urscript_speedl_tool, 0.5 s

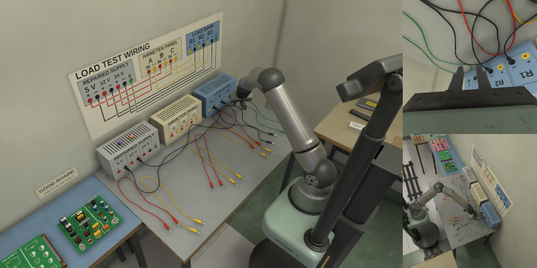R 197 959 1306, -7 87 49, -99 0 -13, 26. Base. Camera 1868, -1 67 74, 100 1 0

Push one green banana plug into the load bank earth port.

speedl(in_tool([0.048, -0.200, -0.027, 0.79, 0.01, 1.38]), a=5)
rq_move(194)
set_base([0.000, 0.000, 0.000])
